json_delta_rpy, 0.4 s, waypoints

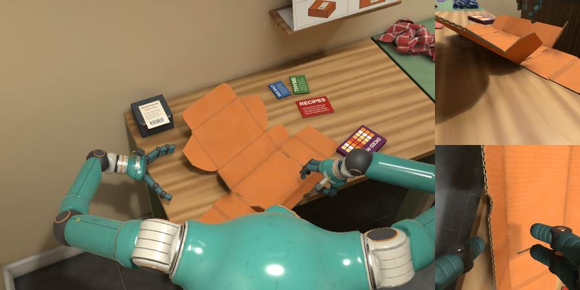R 430 -134 88, 32 39 -86, 54 67 51, 44, tips 0 -31 145, 12 30 146, -12 30 146. L 448 301 66, 10 -95 -28, -99 -11 -1, 126, tips 0 96 131, 12 -93 134, -12 -94 134. Base. Camera -506 47 1364, 64 7 -77, 9 -100 -2

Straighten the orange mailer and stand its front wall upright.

{"right": {"position": {"x": -0.2, "y": -0.8, "z": -6.1}, "rotation": {"roll": 1.8, "pitch": -1.5, "yaw": 0.0}, "grip": 0.30, "thumb": {"thumb_x": 0.0, "thumb_y": 3.5, "thumb_z": 0.0}, "index": {"index_x": 0.0, "index_y": -4.0, "index_z": 0.0}, "middle": {"middle_x": 0.0, "middle_y": -3.5, "middle_z": 0.0}}, "left": {"position": {"x": -0.2, "y": -0.8, "z": 0.4}, "rotation": {"roll": 0.1, "pitch": 0.1, "yaw": 0.2}, "thumb": {"thumb_x": 0.0, "thumb_y": -0.4, "thumb_z": 0.6}, "index": {"index_x": 0.0, "index_y": -0.9, "index_z": -0.7}, "middle": {"middle_x": 0.0, "middle_y": -0.1, "middle_z": -0.1}}, "base": {"forward": -0.1, "left": -0.1, "turn_left": 0.0}}
